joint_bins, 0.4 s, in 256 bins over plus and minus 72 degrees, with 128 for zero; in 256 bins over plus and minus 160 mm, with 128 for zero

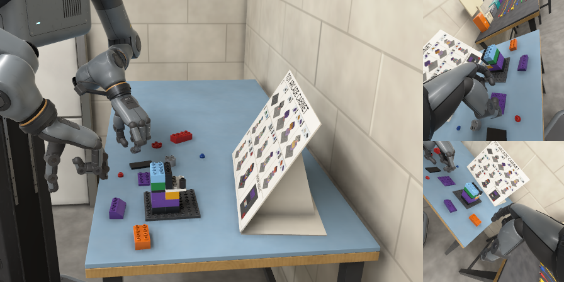R joints 6 110 -34 130 114 -21 -37, 418 -328 193, 0 0 -100, 64 77 0, 52, tips 17 0 124, 28 93 125, 6 44 75, -13 40 67. L joints -3 38 -71 129 -23 -71 59, 307 13 95, 1 -1 -100, -94 34 -2, 17, tips 17 -23 108, 26 -69 109, 6 -44 75, -13 -41 66. Torso joints 794. Base. Camera 954 -977 617, -36 85 -39, 92 40 2

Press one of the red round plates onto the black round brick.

128 128 128 128 128 128 128 140 128 128 128 128 128 128 128 128 128 128 128 128 113 127 125 120 106 127 149 44 128 128 128 128 128 128 128 128 128 128 128 128 127 128 128 128
